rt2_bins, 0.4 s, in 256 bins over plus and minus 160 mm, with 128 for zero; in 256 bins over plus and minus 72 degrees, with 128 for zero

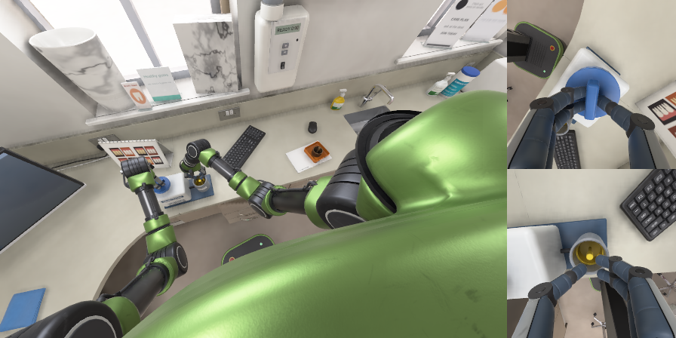R 559 61 147, 0 0 -100, -17 -99 0, 13, tips 0 -15 145, 12 14 147, -12 15 147. L 589 239 188, -5 -2 -100, 92 39 -5, 11, tips 0 14 145, 12 -13 146, -12 -14 146. Base. Head -27 62. Camera 92 -27 949, 41 -21 -89, -45 -89 0

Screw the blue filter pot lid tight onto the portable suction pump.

0 114 41 141 128 127 110 229 128 128 128 128 128 128 128 128 128 114 44 125 128 128 132 255 128 128 128 128 128 128 128 128 128 128 128 128 128 128
